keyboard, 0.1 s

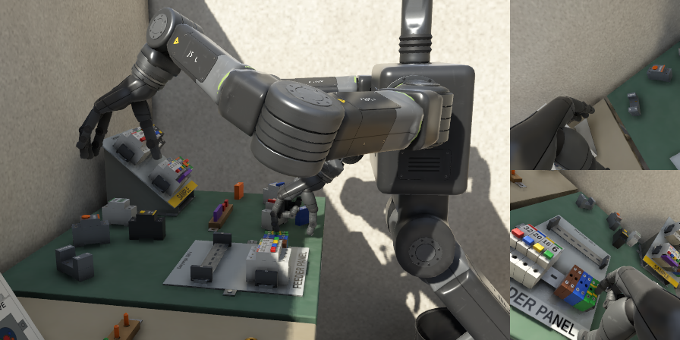R 91 394 1076, -2 100 0, -99 -2 16, 40, tips 15 9 124, 14 84 125, 6 44 74, -10 40 65, -21 39 60. L -227 173 853, 0 100 0, 99 0 -16, 96, tips 15 12 123, 21 -106 124, 4 -106 125, -13 -107 122, -28 -104 102. Base. Camera 458, 0 23 97, 100 -1 0

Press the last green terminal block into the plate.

R> d1 f2 L> d1
